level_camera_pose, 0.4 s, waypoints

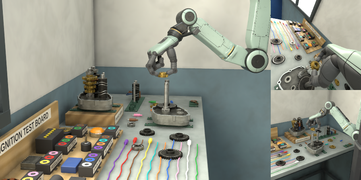R 106 262 1505, 3 100 -9, -93 -1 -37, 20, tips 23 29 129, 23 82 131, 8 54 76, -13 52 67. Base. Camera 457, 0 21 98, 100 0 0
R526565626503600491407499463020t500500500i500500500m500500500r500500500 B500500500

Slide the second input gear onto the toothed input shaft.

R529568622503600491408500461005t501516494i503484493r500499500
